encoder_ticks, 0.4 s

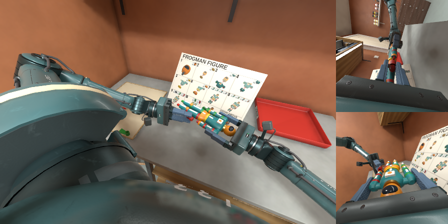R joints 62 14 -91 76 0 35 -119, 438 174 156, -11 99 5, 99 11 1, 102. L joints 88 92 -128 115 24 43 124, 377 258 164, 51 -86 -5, 0 5 -100, 21. Torso joints 393. Base. Head 47 44. Camera 86 60 525, 49 53 -69, 73 -68 0
2752,2212,1017,2912,2053,2449,693,102,3044,3096,592,3362,2322,2536,3462,21,393,0,0,2048,2582,2548

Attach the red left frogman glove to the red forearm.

2750,2212,1019,2911,2053,2451,692,92,3039,3086,589,3363,2337,2531,3443,1,393,0,0,2048,2582,2548
